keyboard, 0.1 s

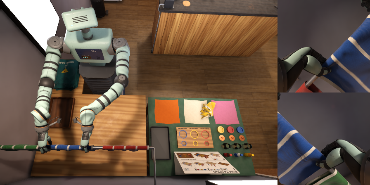R -457 908 23, 0 93 -38, -1 -38 -93, 16, tips 13 21 105, 18 49 104, 3 50 104. L -252 913 20, 0 89 -46, 0 46 89, 11, tips 13 -24 105, 18 -46 107, 3 -47 106. Base. Camera 1495, 4 93 37, 100 -4 0

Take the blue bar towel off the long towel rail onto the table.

R> r1 w1 x15 middle 0 -1 0 L> r1 w1 x11
